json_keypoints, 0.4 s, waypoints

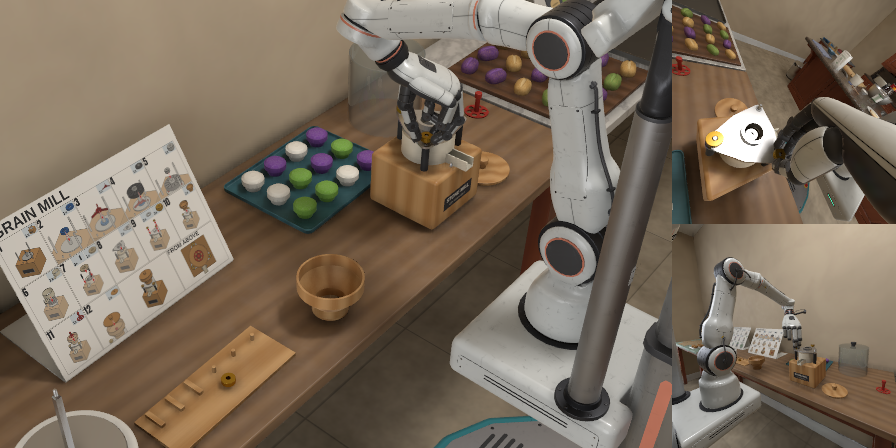R 470 -115 221, 0 -1 -100, -72 -69 1, 15, tips 20 45 177, 33 82 178, 8 82 178, -14 61 80, -31 60 72. Base. Camera -419 1211 1275, 50 -59 -63, -76 -65 1
{"arm": {"points": [469.8, -114.6, 340.7, 482.3, -103.1, 220.6, 456.8, -127.5, 220.8], "thumb": [19.6, 45.2, 176.9], "index": [33.0, 82.0, 177.8], "middle": [8.4, 81.7, 178.0], "ring": [-14.1, 61.1, 79.6], "little": [-31.1, 59.7, 72.2]}, "base": [0.0, 0.0, 0.000]}

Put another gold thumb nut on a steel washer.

{"arm": {"points": [471.2, -116.3, 340.7, 485.6, -103.9, 220.6, 453.4, -126.7, 220.8], "thumb": [19.6, 42.8, 177.1], "index": [33.0, 84.6, 178.2], "middle": [8.6, 84.2, 178.3], "ring": [-14.3, 61.5, 79.3], "little": [-30.2, 58.7, 72.8]}, "base": [0.1, 0.0, 0.001]}
